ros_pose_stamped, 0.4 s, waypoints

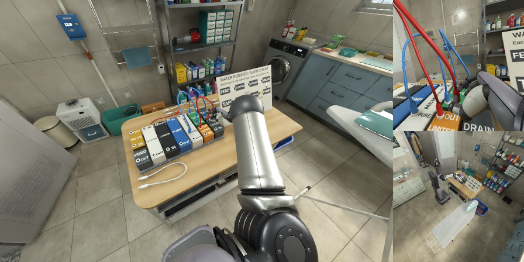R 564 -345 888, 28 83 -48, 95 -17 24, 3, tips 15 27 91, 15 49 92, 5 38 53, -8 36 47. Base. Head -28 48. Camera 121 -40 1373, 59 -32 -74, -47 -88 0
pose: {position: {x: 0.5640, y: -0.3446, z: 0.8880}, orientation: {x: -0.620, y: -0.597, z: -0.450, w: 0.237}}
gripper: {position: 0.0035}
thumb: {thumb_x: 0.0145, thumb_y: 0.0272, thumb_z: 0.0907}
index: {index_x: 0.0151, index_y: 0.0488, index_z: 0.0924}
middle: {middle_x: 0.0055, middle_y: 0.0379, middle_z: 0.0526}
ring: {ring_x: -0.0083, ring_y: 0.0357, ring_z: 0.0470}
base: {forward: 0.0000, left: 0.0000, turn_left: 0.000}
head: {pan: -0.494, tilt: 0.836}

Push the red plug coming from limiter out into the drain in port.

pose: {position: {x: 0.5195, y: -0.3616, z: 0.8863}, orientation: {x: -0.638, y: -0.630, z: -0.324, w: 0.301}}
gripper: {position: 0.0005}
thumb: {thumb_x: 0.0168, thumb_y: 0.0453, thumb_z: 0.0803}
index: {index_x: 0.0191, index_y: 0.0323, index_z: 0.0819}
middle: {middle_x: 0.0055, middle_y: 0.0379, middle_z: 0.0521}
ring: {ring_x: -0.0083, ring_y: 0.0348, ring_z: 0.0478}
base: {forward: 0.0000, left: -0.0005, turn_left: 0.000}
head: {pan: -0.492, tilt: 0.836}
